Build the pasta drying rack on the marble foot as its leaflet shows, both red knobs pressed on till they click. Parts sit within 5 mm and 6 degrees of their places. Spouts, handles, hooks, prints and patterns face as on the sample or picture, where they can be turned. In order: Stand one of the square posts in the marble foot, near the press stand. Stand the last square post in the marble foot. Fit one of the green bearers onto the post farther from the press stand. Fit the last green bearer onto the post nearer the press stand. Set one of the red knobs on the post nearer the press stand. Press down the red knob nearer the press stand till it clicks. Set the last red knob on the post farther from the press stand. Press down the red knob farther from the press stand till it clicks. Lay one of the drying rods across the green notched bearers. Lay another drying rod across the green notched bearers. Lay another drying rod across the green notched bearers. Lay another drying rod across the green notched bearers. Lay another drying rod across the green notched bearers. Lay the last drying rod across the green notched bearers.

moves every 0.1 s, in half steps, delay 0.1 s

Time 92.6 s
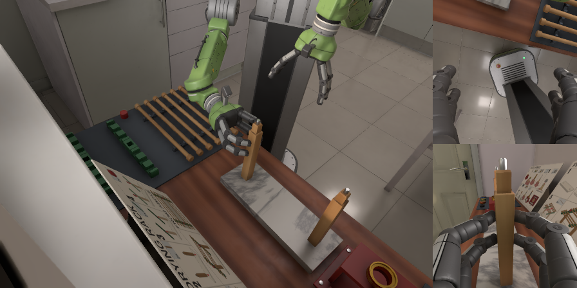C547 R532629372553504415415500447017t519483646i518516646m482516646r482483646e516596493 L565612414486599498421490561126t518574647i518426647m482426647r482574647e618583469

R501502502t500499500i500501500m500500501r500499500
Rt500499500i500501500m500501500r500499500
Rt500499500i500501500m500501500r500499500
R500502504t500499499i500502499m500502499r500499499
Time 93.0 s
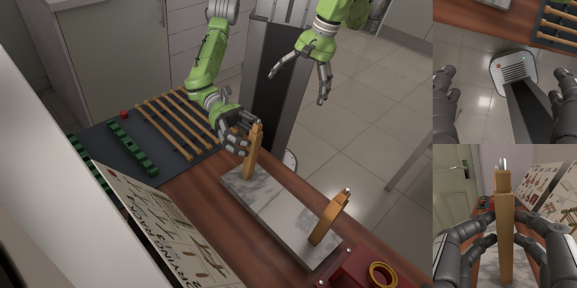C547 R532629372553506415415500447021t519481646i518518646m482518647r482481646e516596494 L565612413486599498421490561126t518574647i518426647m482426647r482574647e618583469

R493498513t500497499i500503499m500503499r500497499
R487494523i500503500r500497500
R487490527501498506500
R490490528500496513500t500499501i500502501m500502501r500498501
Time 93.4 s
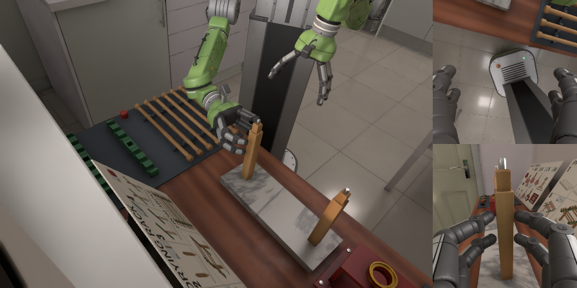C547 R530629374553506415415500447027t519478645i518521646m482521646r482479646e517595496 L565612413486599498421490561126t518574647i518426647m482426647r482574647e618583469

R495494521503496523500t500499501i500502501m500502501r500498501
R497498511506494533500t500498501
R494498505506494537500i500502500m500501500
R489498506506496537500m500501500r500499500
